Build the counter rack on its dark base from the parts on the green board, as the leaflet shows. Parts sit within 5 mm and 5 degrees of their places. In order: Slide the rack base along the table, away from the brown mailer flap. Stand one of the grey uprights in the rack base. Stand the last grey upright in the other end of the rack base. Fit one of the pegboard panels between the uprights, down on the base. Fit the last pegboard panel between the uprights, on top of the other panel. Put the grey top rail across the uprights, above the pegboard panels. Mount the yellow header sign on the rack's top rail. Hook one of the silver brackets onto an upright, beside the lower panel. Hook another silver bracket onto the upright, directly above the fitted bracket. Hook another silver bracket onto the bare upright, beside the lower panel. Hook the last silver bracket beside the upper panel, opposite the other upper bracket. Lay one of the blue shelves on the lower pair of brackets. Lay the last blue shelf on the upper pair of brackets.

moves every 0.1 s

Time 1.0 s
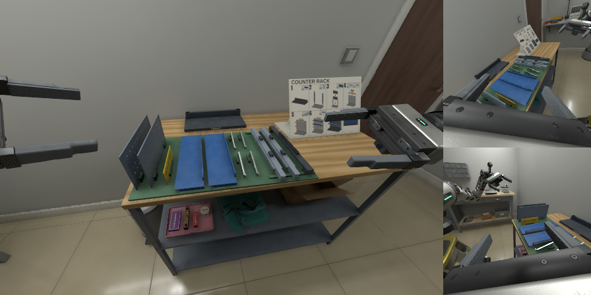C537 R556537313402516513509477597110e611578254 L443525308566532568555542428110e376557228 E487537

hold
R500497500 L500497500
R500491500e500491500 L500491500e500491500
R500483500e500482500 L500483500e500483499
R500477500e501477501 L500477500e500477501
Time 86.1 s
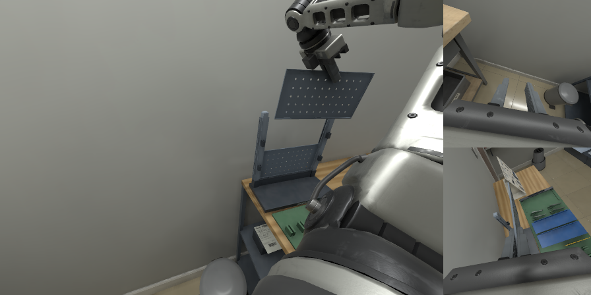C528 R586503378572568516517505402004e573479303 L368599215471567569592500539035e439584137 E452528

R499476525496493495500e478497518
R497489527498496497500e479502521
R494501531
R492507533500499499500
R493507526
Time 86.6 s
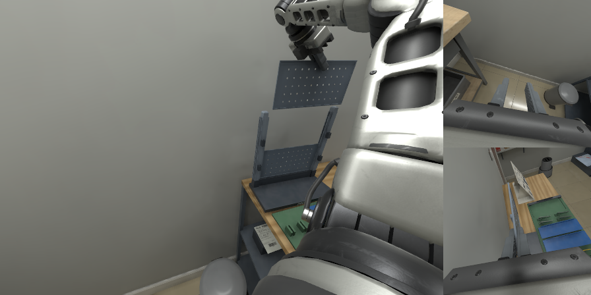C528 R584498394574565519525500403004e560481315 L368599215471567569592500539035e439584137 E452528

R496505517
R498501507
hold
hold
R500499499
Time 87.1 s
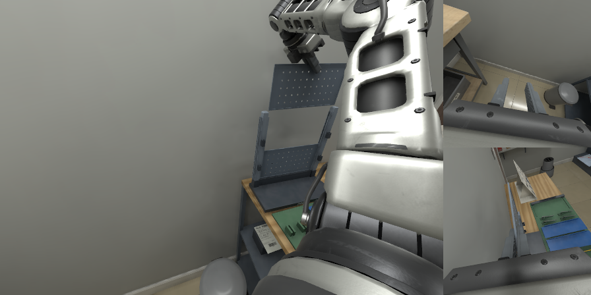C528 R583500398574565519525500403004e557483320 L368599215471567569592500539035e439584137 E452528

hold
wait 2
R499499500500500501500
R499500500
R499502500500500501500
R500503500
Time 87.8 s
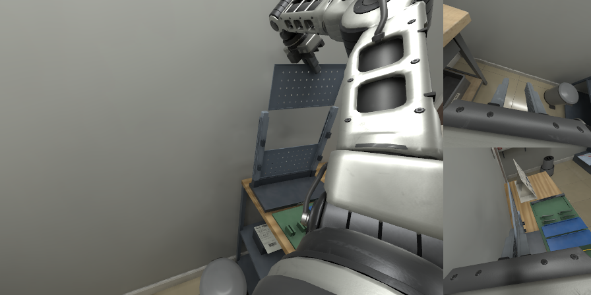C528 R583500398573565519525500403004e557483320 L368599215471567569592500539035e439584137 E452528

R500504500
R500504500
R500504499
R500505499
R499505500
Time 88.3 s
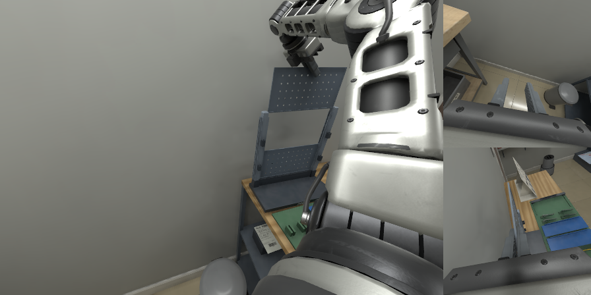C528 R583502398573566519525501403004e559483319 L368599215471567569592500539035e439584137 E452528

R499504500
R499504500
R500504499
R500505499
R500504499
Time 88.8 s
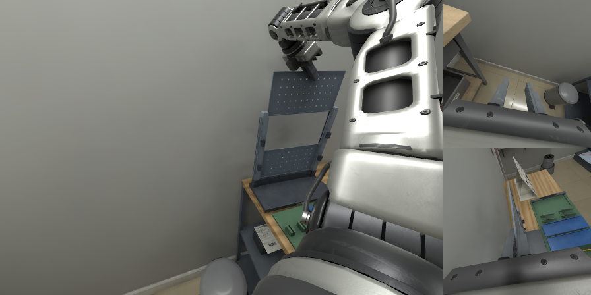C528 R583506398573566519525501403004e560484319 L368599215471567569592500539035e439584137 E452528

R499504500
R499504500
R500503500
R500502499
hold
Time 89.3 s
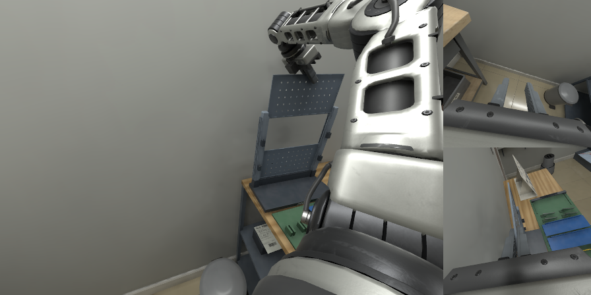C528 R583508398573566519525501403004e561484319 L368599215471567569592500539035e439584137 E452528

hold
R500499500
hold
R500505500
R499516499
R500528499
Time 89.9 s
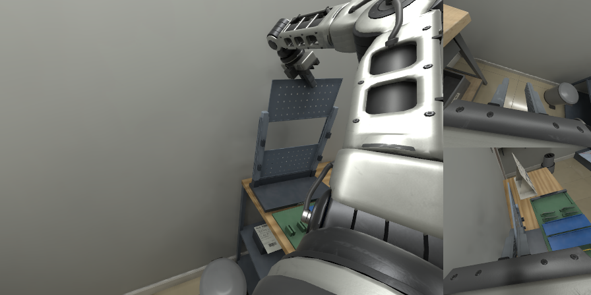C528 R583513398573565519525501403004e563485319 L368599215471567569592500539035e439584137 E452528

R500535500e509506501
R500538500499500501500e508507503
R499539500e508509504
R499538500
R500536499
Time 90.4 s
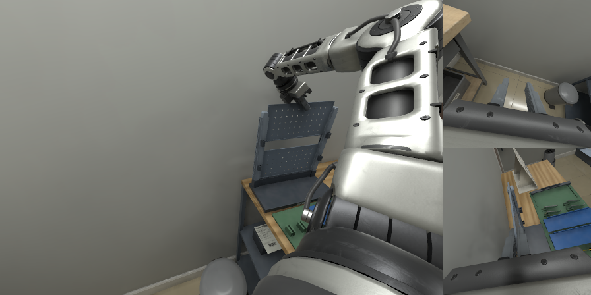C528 R583533399573566519525500403004e568490321 L368599215471567569592500539035e439584137 E452528

R500529499
R499520500
R499513500
R499508499
R500504499
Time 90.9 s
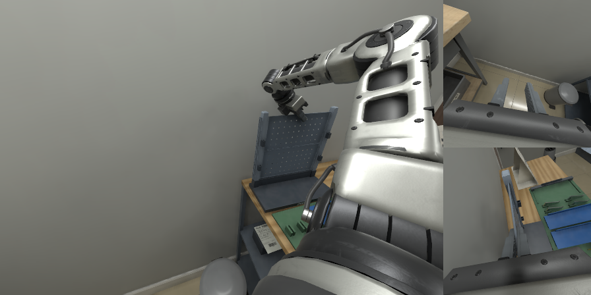C528 R583544398573566519525500403004e570494323 L368599215471567569592500539035e439584137 E452528

hold
hold
hold
R500500500
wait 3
R500500500500500500540
R500500500500500500540
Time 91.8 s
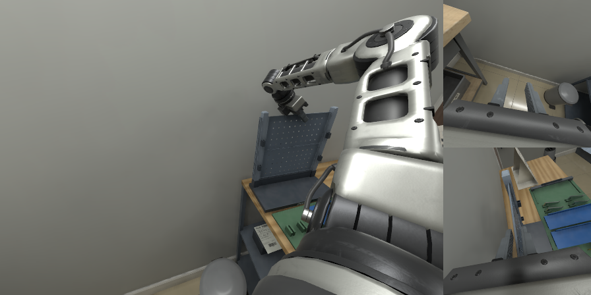C528 R583544398573566519525500403033e570494323 L368599215471567569592500539035e439584137 E452528

R500500500500500500537
hold
hold
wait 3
R500496500
R499485500
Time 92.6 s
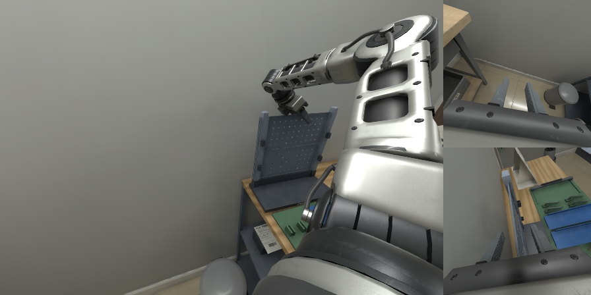C528 R583543398573566519525500403055e570493322 L368599215471567569592500539035e439584137 E452528

R499474499
R500470498
R502473494501499500500
R506483486502498500500
R511494477504495499500
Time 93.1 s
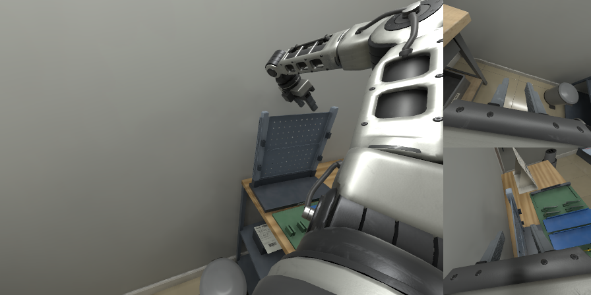C528 R583531396573566520526501403055e571489317 L368599215471567569592500539035e439584137 E452528

R518504471505490499500e532492458
R522510469505487499500e536497452
R522514475503484499500e539511456
R519515485501484499500e536520465
R513512492500487499500e525518476
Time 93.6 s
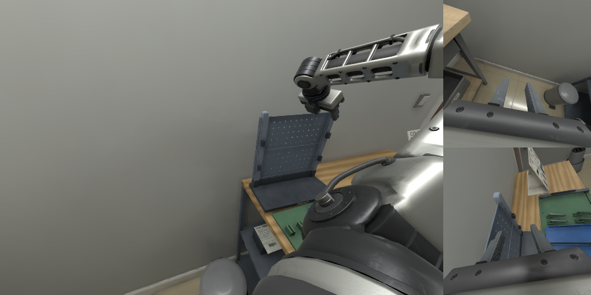C528 R594535382565562543550507414055e591491295 L368599215471567569592500539035e439584137 E452528

R507507496500492499500e514512485
R503503498
hold
hold
hold
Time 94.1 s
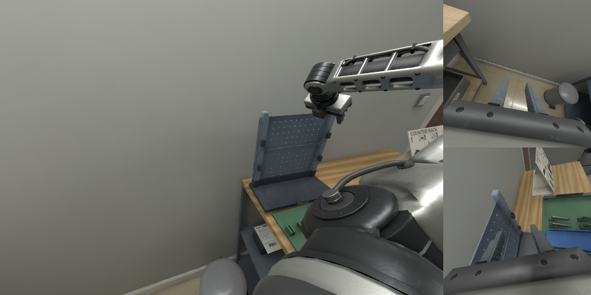C528 R596537381563561548556507417055e594494291 L368599215471567569592500539035e439584137 E452528

B500500494
B500500481
R501500499 L500500501 B500500464
B500500449
L500500501 B500500439
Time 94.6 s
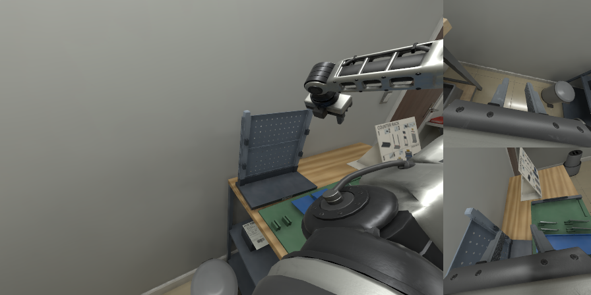C528 R597537381563561548556507417055e594494291 L368599215471567569592500539035e439584137 E452528

R501500500 B500500434
B500500435
B500500440
B500500451
B500500465
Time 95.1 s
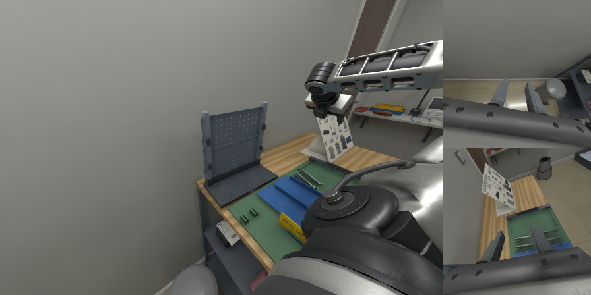C528 R597537381563561548556507417055e593494292 L368599215471567568592500539035e440584136 E452528

R499500500 B500500482
R498500500 L500500499 B499500497
R498500501 L500500498 B496500509
B491500516
B486500523
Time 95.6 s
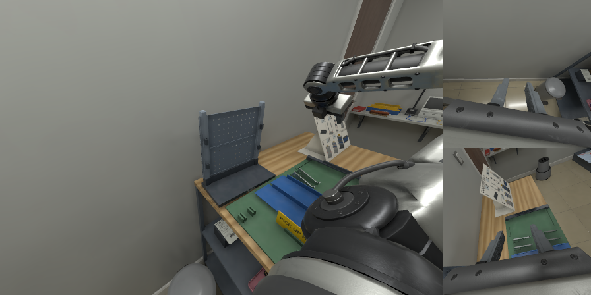C528 R596537381563561548556507417055e594494291 L368599215471567569592500539035e438584138 E452528

R500500499 B482499530
B478499537
R499500501500499500500 B474499543
L500500499 B471499550
B468498556
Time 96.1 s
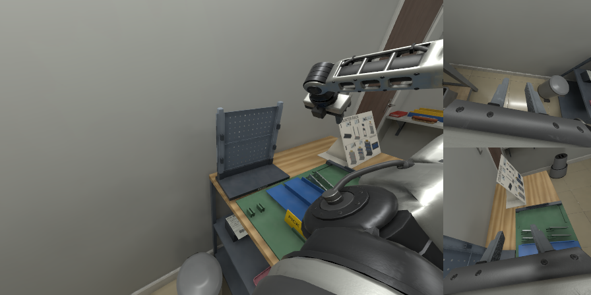C528 R596537381563561548557507418055e594494290 L368599215471567569592500539035e436584139 E452528

L501500499 B464498561
B461498566
B459498570
R500500500 B457497574
B455496577
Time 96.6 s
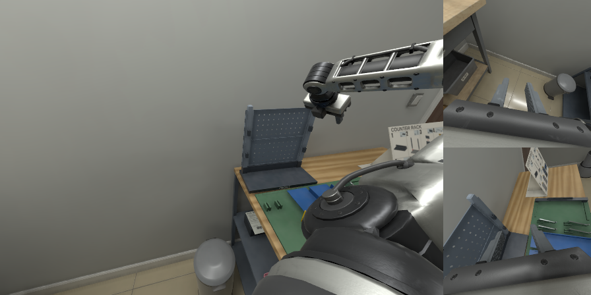C528 R596537381563561548556507418055e595494290 L368599215471567569592500539035e436584140 E452528

R500500500 L500499500 B453496580
R500500500 B452497581
B452497582
B452496583
B451496583
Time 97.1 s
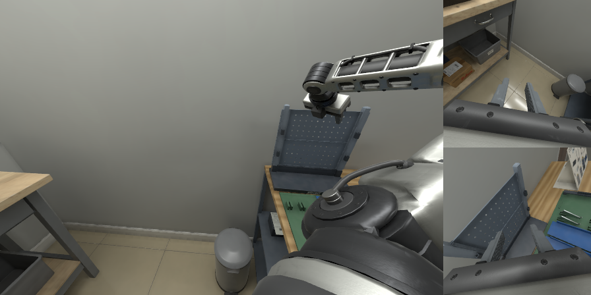C528 R596537381563561548556507418055e594494290 L368599214471567569592500539035e435584141 E452528

B452496582
B453497580
B455497578
B456497575
B458497571
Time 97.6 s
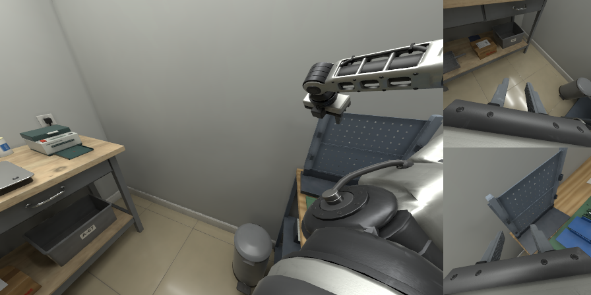C528 R596537381563561548556507418055e594494291 L368599214471567569592500539035e440584137 E452528

B461497566
B464498562
B467498557
R501500500 B470499551
L500500501 B474499544
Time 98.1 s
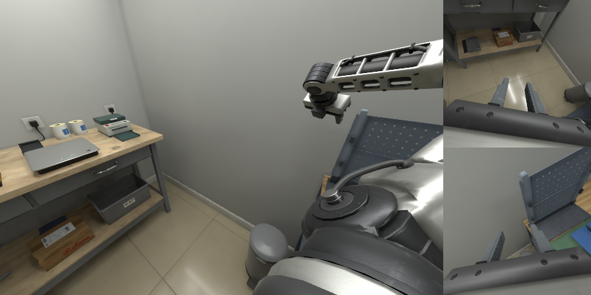C528 R596537381563561548557507418055e594494291 L368599214471566569592500539035e437584139 E452528

B478499538
B482499531
R500501500 B486500524
L500501501 B491500516
R501500499 L500501502 B495500509
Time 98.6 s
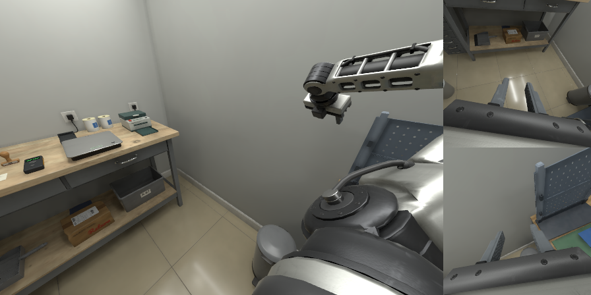C528 R596537381562561548557507418055e594494291 L368599215471567569592500539035e439584137 E452528

B498500501
B500500493
B501500485
B502500476
R501500500500501500500 B502500467
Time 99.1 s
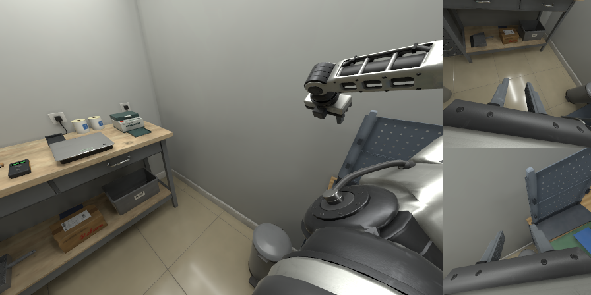C528 R596537381563561548556507418055e594494292 L368599215471567569592500539035e441585136 E452528

B502500460
L500500501 B503500453
B503500446
R500500500 B504500439
R501500499 L500499500 B504500434
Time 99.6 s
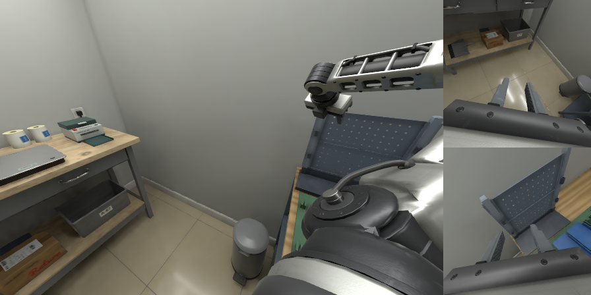C528 R597537381563561548556507417055e594494291 L368599215471567569592500539035e439584137 E452528

B504500430
B505499426
R501500500 L500500500 B505499422
L500500501 B505500420
B505500419
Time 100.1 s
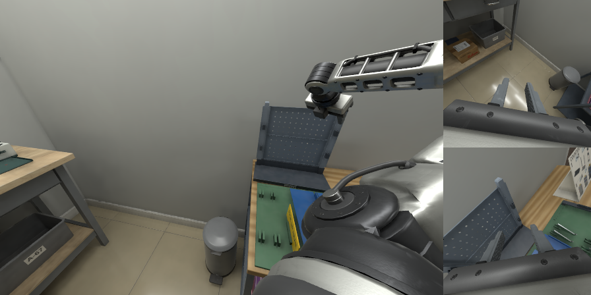C528 R597537381563561548556507417055e592494293 L368599216471567569592500539035e442584135 E452528

B505500418
B505499419
B505499421
B505500423
B504500426
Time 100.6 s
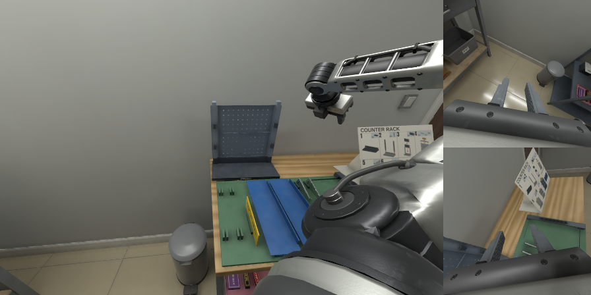C528 R597537381563561548556507417055e593494293 L368599216471567568592500539035e441584135 E452528

B504500430
B504500435
B504500440
R499500500 B503500446
R499500500 L500500499 B503500453
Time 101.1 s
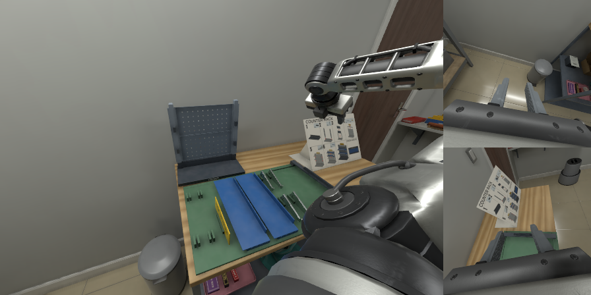C528 R597537381563561548556507417055e593494292 L368599216471567568592500539035e440584136 E452528

B503500461
B502500469
R499500501 L500500499 B501500477
B501500486
R499500501 L500500499 B501500494
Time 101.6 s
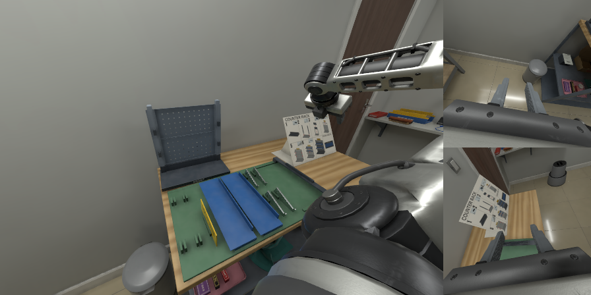C528 R597537381563561548556507417055e594494291 L368599215471567569592500539035e439584137 E452528

hold
hold
hold
hold
hold
R501513504500494499500
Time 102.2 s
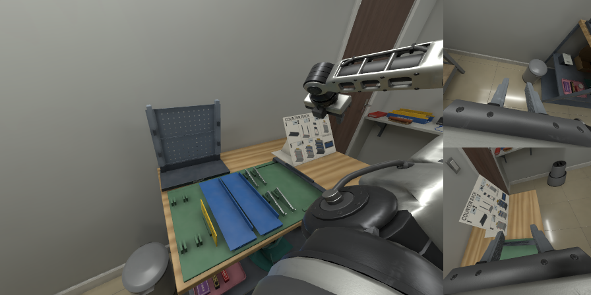C528 R596537381563561548556507417055e594494291 L368599215471567569592500539035e439584137 E452528

R503527509500487499500
R505540514500480498500
R505549517500474497500
R503553518499471497500
R502552517499471498500
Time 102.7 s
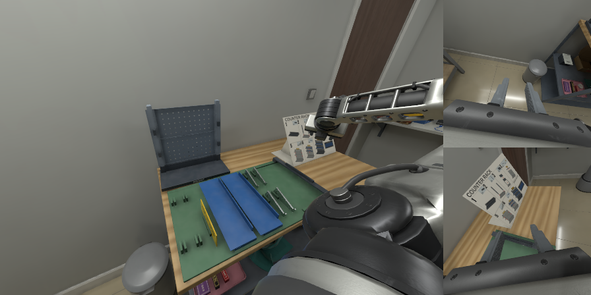C528 R598559389542560568583503445055e599502288 L368599215471567569592500539035e439584137 E452528

R502549516499470498500
R502547515499470498500
R502545514498470498500
R502545513497471499500
R503544512497471499500
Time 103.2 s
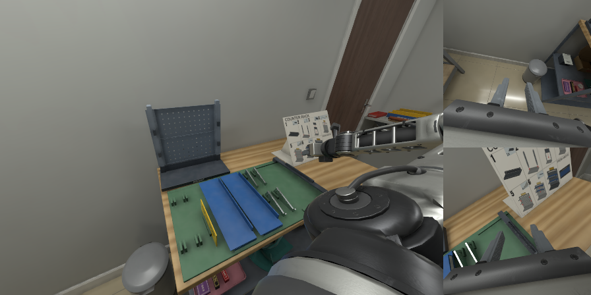C528 R600585397502561579600500497055e601510294 L368599215471567569592500539035e439584137 E452528

R503541511497471499500
R503536508497475500500e491522534
R502530506497479501500
R501521505498485500500
R501513503499491500500
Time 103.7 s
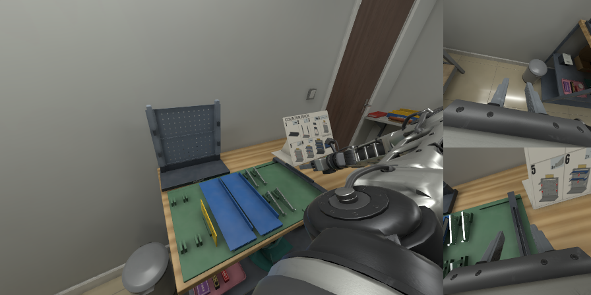C528 R601604401470565569592500540055e597523311 L368599215471567569592500539035e439584137 E452528

R501505501500496500500
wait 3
R500500500
hold
hold
R498509505
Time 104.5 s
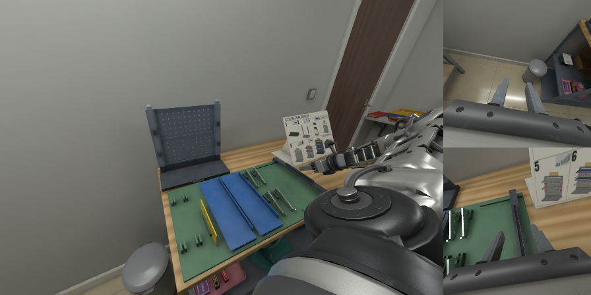C528 R601605401467565568590500543055e596524312 L368599215471567569592500539035e439584137 E452528

R496518509
R495522512
R496522511
R495521510
R495519510
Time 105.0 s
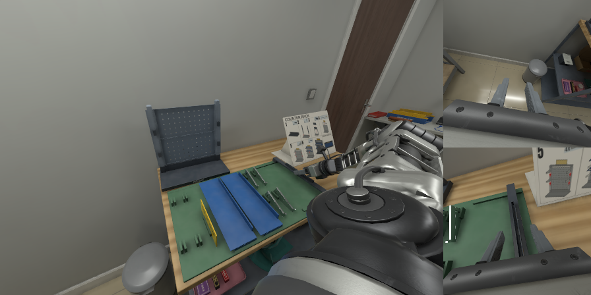C528 R599616407467565568590500543055e591534320 L368599215471567569592500539035e439584137 E452528

R496515508
R498511505
R499506502
hold
hold
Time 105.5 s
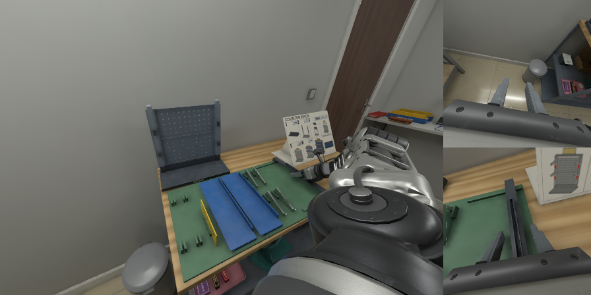C528 R598621409467565568590500543055e586538326 L368599215471567569592500539035e439584137 E452528

R500500500500500500460
R500500500500500500460
R500500500500500500462
hold
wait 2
R500487500
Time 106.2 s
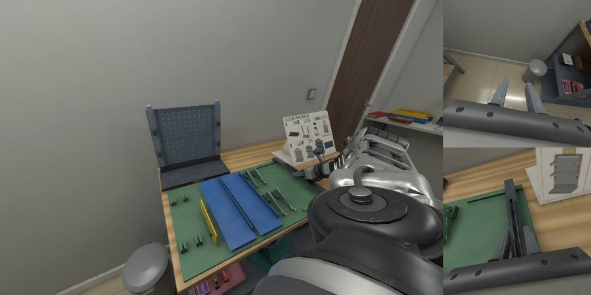C528 R598621409467565568590500543027e586538326 L368599215471567569592500539035e439584137 E452528

R500473499499501500500
R500459498500502500500e520472477
R497452497501503501500
R490451494504508502500
R482452489506514503500
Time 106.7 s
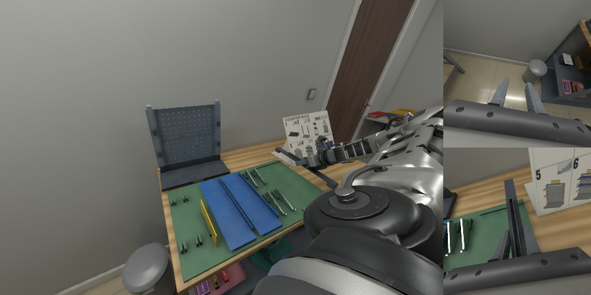C528 R596601407472564571593500536027e596523312 L368599215471567569592500539035e439584137 E452528

R477452484506518503500
R475450482506521504500
R474450481506522505500
R474450480506522504500
R474450481506522504500e504492476
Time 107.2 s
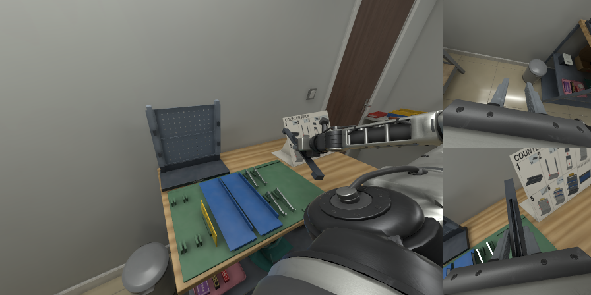C528 R583573398500554584600505497027e602509291 L368599215471567569592500539035e439584137 E452528

R475450482505523505500e501494486
R475450482505523506500
R475450482505523506500
R475449483504523506500
R475451484503523506500e491496526
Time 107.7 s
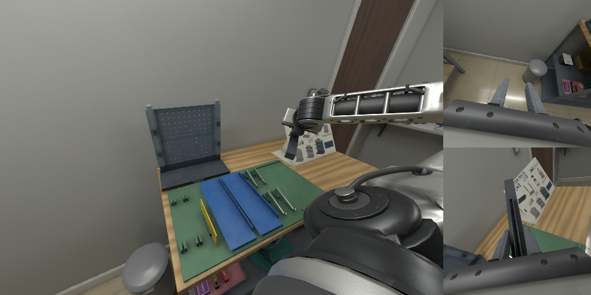C528 R570545387532548581588517455027e600504290 L368599215471567569592500539035e439584137 E452528

R477456486503520506500e489500531
R481463489503517505500e486495528
R486473492502513504500e486492521
R490483495501509503500
R495492498
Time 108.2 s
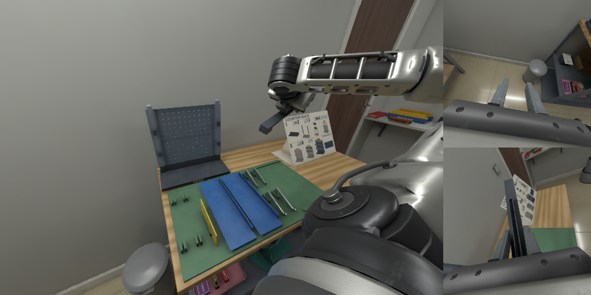C528 R561527381551548571569526433027e594501303 L368599215471567569592500539035e439584137 E452528

R498497500
hold
R500500500
hold
hold
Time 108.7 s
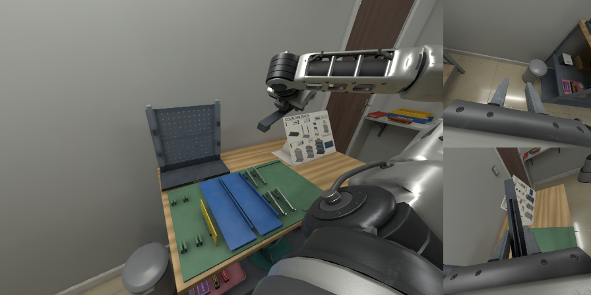C528 R560526381551549571569526432027e593501303 L368599215471567569592500539035e439584137 E452528

B500500504
B499500511
B499500520
R499499500 L500500499 B498500529
R498500500 B498500537
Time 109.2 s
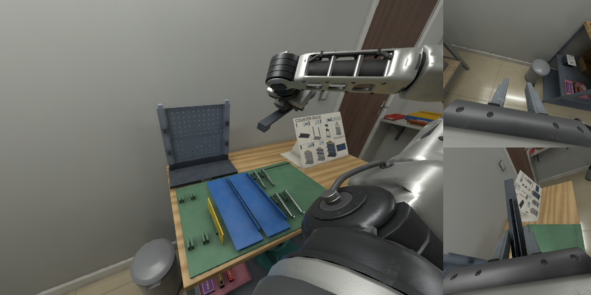C528 R560526381551549571569526433027e594501302 L368599215471567569592500539035e438584138 E452528

L500500499 B497500545
B497500553
R499499500 B496500560
B496500565
L500501499 B496499570
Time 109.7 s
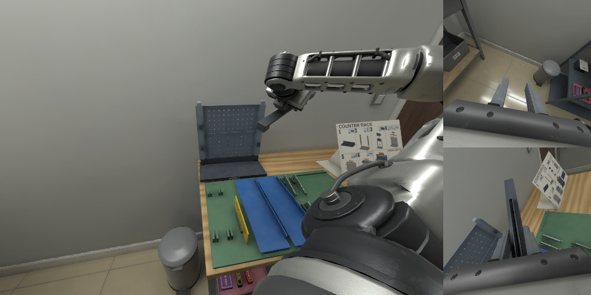C528 R560526381551549571569526432027e595501302 L368599215471567569592500539035e437584139 E452528

B495499574
B495500578
B495500580
B495500581
B495499580
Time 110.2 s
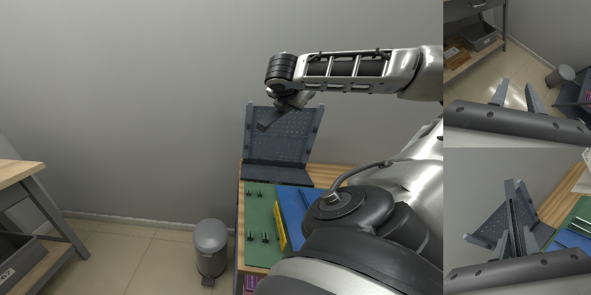C528 R560526381551549571569526432027e593501304 L368599214471567569592500539035e440584137 E452528

B495499580
B496500578
B496500575
B496500571
B496500566
